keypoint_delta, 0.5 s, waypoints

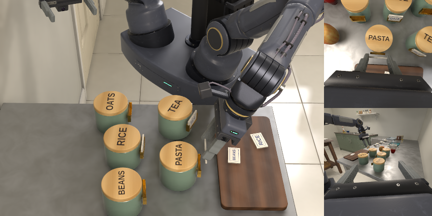R -243 702 1177, 47 11 -88, -87 -10 -48, 110. L 104 791 761, -42 91 1, 4 0 100, 49. Camera 903, 0 67 75, 100 0 0

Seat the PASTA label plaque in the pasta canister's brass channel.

R500500500500500500500500500 L498526501481490491482490510
